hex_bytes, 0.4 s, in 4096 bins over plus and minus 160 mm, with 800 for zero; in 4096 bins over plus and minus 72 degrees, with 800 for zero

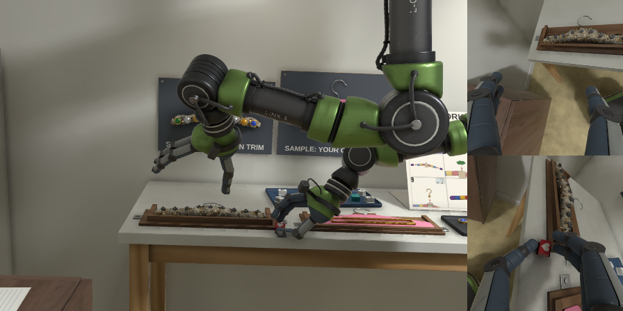R 126 396 1145, -75 56 35, -7 -60 80, 23, tips 0 -21 145, 12 19 147, -12 19 147. L -72 253 1002, -39 76 51, 92 36 17, 126, tips 0 75 145, 12 -74 147, -12 -74 147. Base. Camera 422, 1 20 98, 100 -4 0

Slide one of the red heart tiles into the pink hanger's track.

800800800800800800E3F80082D7FA8007DF8008007DF800800800800800800800000800800800800800800800800800800800800
